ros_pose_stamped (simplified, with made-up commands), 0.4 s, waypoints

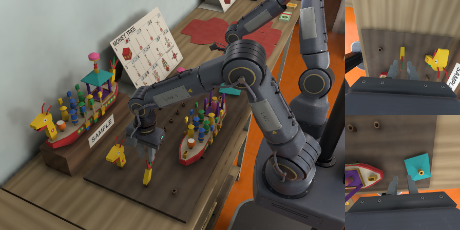R 407 -279 884, 0 1 -100, 0 -100 -1, 25. L 487 301 929, 1 0 -100, 100 -1 1, 25. Base. Camera 81 943 1746, 33 -68 -65, -90 -44 0
right_pose: {position: {x: 0.4067, y: -0.2786, z: 0.8842}, orientation: {x: -1.000, y: -0.001, z: 0.001, w: 0.005}}
right_gripper: {position: 0.0247}
left_pose: {position: {x: 0.4872, y: 0.3012, z: 0.9290}, orientation: {x: 0.709, y: 0.705, z: 0.001, w: 0.003}}
left_gripper: {position: 0.0254}
base: {forward: 0.0000, left: 0.0000, turn_left: 0.000}

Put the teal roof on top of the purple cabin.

right_pose: {position: {x: 0.4077, y: -0.3368, z: 0.8638}, orientation: {x: -1.000, y: 0.000, z: 0.000, w: 0.003}}
left_pose: {position: {x: 0.4872, y: 0.3008, z: 0.9291}, orientation: {x: 0.709, y: 0.705, z: 0.001, w: 0.003}}
base: {forward: 0.0002, left: 0.0001, turn_left: 0.000}
